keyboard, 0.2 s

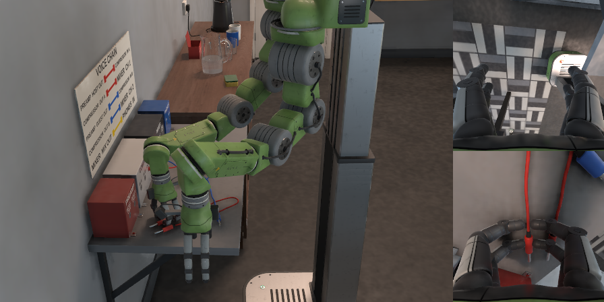R -218 962 1272, 7 99 -11, 58 -13 -81, 6, tips 18 -12 131, 18 10 131, -18 13 131, -18 -13 131. L -84 752 866, 0 100 0, 1 0 100, 126, tips 18 74 147, 18 -74 147, -18 -74 147, -18 74 147. Base. Camera 962, -1 48 88, 100 3 0

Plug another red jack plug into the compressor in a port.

R> x6 thumb 0 2 0 index 0 -4 -1
